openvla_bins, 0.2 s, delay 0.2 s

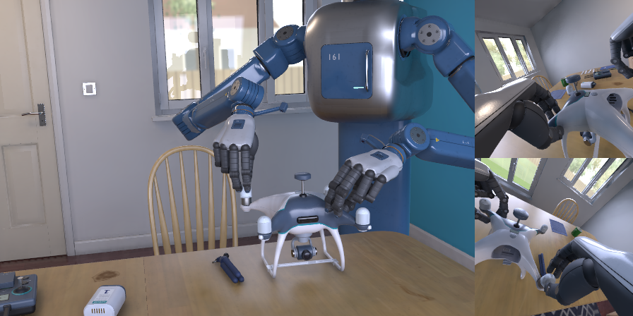R 21 72 1399, 3 98 18, -28 18 -94, 21, tips 21 44 177, 34 87 178, 9 86 178, -14 57 91, -31 56 83. L 253 128 1246, -48 88 3, 54 27 80, 26, tips 21 -42 176, 34 -92 178, 9 -86 178, -14 -60 82, -31 -58 74. Camera 1283, -4 -98 -18

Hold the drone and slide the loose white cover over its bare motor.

128 131 128 128 128 128 33 128 128 128 128 128 128 128 128 128 128 128 128 128 128 128 128 128 128 128 128 128 22 128 128 128 128 128 128 128 128 128 128 128 128 128 128 128
